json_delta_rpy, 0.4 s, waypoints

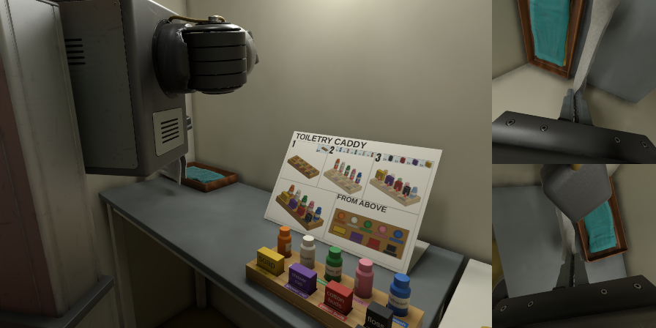R 559 39 988, 41 12 -90, 79 -53 29, 4. L 659 185 988, 42 12 -90, -80 53 -30, 4. Camera -442 -410 1219, 95 18 -27, 19 -98 -1

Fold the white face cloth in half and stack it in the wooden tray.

{"right": {"position": {"x": 54.4, "y": -36.8, "z": 19.3}, "rotation": {"roll": -6.2, "pitch": -8.2, "yaw": -0.1}}, "left": {"position": {"x": 52.8, "y": -36.2, "z": 18.6}, "rotation": {"roll": -5.9, "pitch": -7.9, "yaw": 0.2}, "grip": 0.05}}
